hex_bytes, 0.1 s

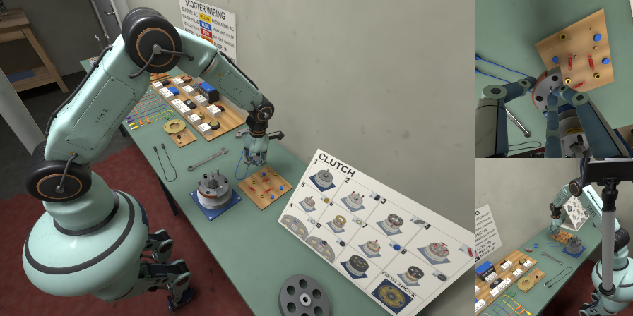R 62 641 580, 0 100 0, -29 0 -96, 18, tips 0 -40 146, 5 1 148, -6 0 147. Base. Camera 736, -1 73 68, 100 2 0

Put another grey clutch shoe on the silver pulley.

76587B7A08077F976AD88800800800800800800800800800800800800
